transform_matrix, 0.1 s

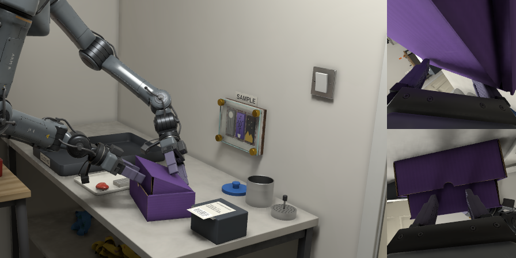R 341 -13 108, 86 6 -50, -7 100 0, 60. L 481 16 84, 6 -76 -65, 51 58 -63, 91. Base. Camera 68 -1558 654, 27 93 -25, 96 -26 5
right matrix: -0.500 -0.072 0.863 0.341 -0.034 0.997 0.063 -0.013 -0.865 0.002 -0.501 0.108; gripper: 0.060
left matrix: -0.859 0.507 0.065 0.481 0.288 0.585 -0.758 0.016 -0.422 -0.633 -0.649 0.084; gripper: 0.091
base: 0.000 0.000 0.000

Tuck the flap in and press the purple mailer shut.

right matrix: -0.500 -0.072 0.863 0.329 -0.035 0.997 0.064 -0.015 -0.865 0.002 -0.501 0.113
left matrix: -0.855 0.514 0.060 0.478 0.303 0.591 -0.748 0.016 -0.420 -0.621 -0.661 0.073; gripper: 0.090
